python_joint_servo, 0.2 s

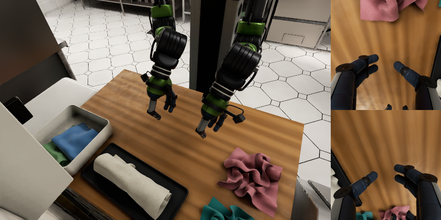R joints -35 23 90 -27 -83 -136, 574 67 98, 1 4 -100, -98 21 0, 33, tips 0 -25 145, 12 25 147, -12 25 146. L joints 7 10 108 19 -80 160, 575 236 93, 2 -7 -100, 95 -31 4, 30, tips 0 24 145, 12 -23 147, -12 -23 147. Torso joints 686. Base. Camera 961 337 600, -57 -39 -72, -49 87 -7
right.servo_j([-0.610, 0.407, 1.579, -0.473, -1.452, -2.378])
right.gripper.move(0.033)
right.move_thumb(0.000, -0.025, 0.145)
right.move_index(0.012, 0.025, 0.147)
right.move_middle(-0.012, 0.025, 0.146)
left.servo_j([0.119, 0.181, 1.882, 0.331, -1.396, 2.788])
left.gripper.move(0.030)
left.move_thumb(0.000, 0.024, 0.145)
left.move_index(0.012, -0.023, 0.147)
left.move_middle(-0.012, -0.023, 0.147)
torso.move(0.686)
base.move(0.000, 0.000, 0.000)

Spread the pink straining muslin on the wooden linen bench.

right.servo_j([-0.669, 0.417, 1.542, -0.440, -1.388, -2.409])
right.gripper.move(0.032)
right.move_index(0.012, 0.025, 0.146)
left.move_index(0.012, -0.022, 0.146)
left.move_middle(-0.012, -0.022, 0.147)
